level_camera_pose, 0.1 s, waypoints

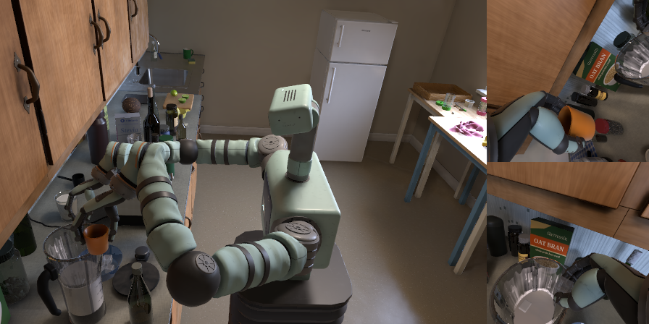R -410 696 843, 4 87 -50, -100 0 -7, 22, tips 13 23 104, 18 57 105, 3 57 105. L -277 572 626, -2 94 -34, 96 11 26, 42, tips 12 -13 104, 18 -67 105, 4 -66 105. Base. Camera 1036, 4 50 87, 100 -7 0
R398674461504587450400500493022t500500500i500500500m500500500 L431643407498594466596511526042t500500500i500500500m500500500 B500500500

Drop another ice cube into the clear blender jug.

R398677454505587450400500490007t501509498i500494498m500497499 L431643406498594466596512527028t501486498i499510499m500504499 B500501500
